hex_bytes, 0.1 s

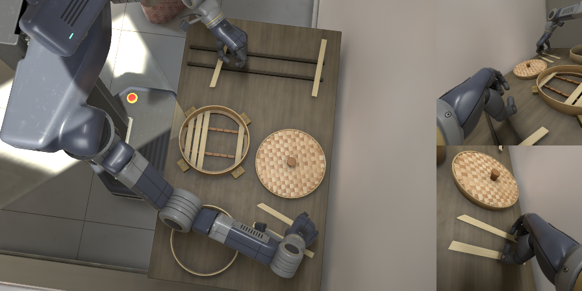R 209 1428 59, -5 100 -7, 64 9 76, 15, tips 17 26 107, 17 68 108, 7 43 75, -10 40 66, -22 40 59. L 33 1326 544, 13 86 -49, -81 37 44, 8, tips 18 -30 106, 18 -64 108, 6 -43 74, -10 -40 66, -21 -39 60. Base. Camera 1463, -1 98 22, 100 1 0

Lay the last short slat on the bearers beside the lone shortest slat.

83E81C8067EB8037B5CEB8028117F780D7EC7F78008007E680080E7E7800800800800800800800800800EA9800800800800800800800800800800800800800800800800800800
